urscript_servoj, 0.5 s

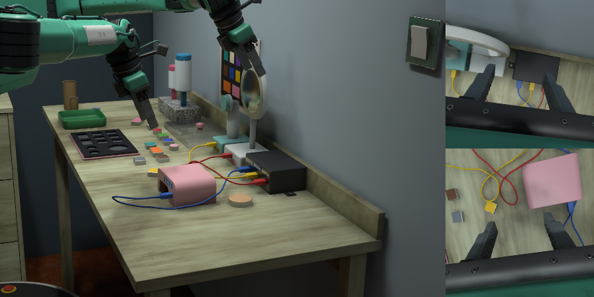R joints 91 31 -97 121 71 -72 55, 508 -27 177, 28 22 -93, 62 -79 0, 68. L joints 95 24 -88 85 64 -99 96, 719 144 282, 38 32 -87, 62 -78 -2, 70. Torso joints 626. Base. Camera 1085 -1416 578, -26 92 -30, 96 28 2
servoj([1.5932, 0.5433, -1.6879, 2.1053, 1.2345, -1.2497, 0.9624]) # right
rq_move(97) # right
servoj([1.6507, 0.4179, -1.5323, 1.4909, 1.1230, -1.7351, 1.6810]) # left
rq_move(93) # left
set_torso([0.626])
set_base([0.000, 0.000, 0.0000])

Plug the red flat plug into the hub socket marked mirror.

servoj([1.5960, 0.5483, -1.6861, 2.1085, 1.2415, -1.2536, 0.9589]) # right
servoj([1.6503, 0.4184, -1.5324, 1.4932, 1.1227, -1.7358, 1.6825]) # left
set_base([0.000, 0.000, -0.0002])
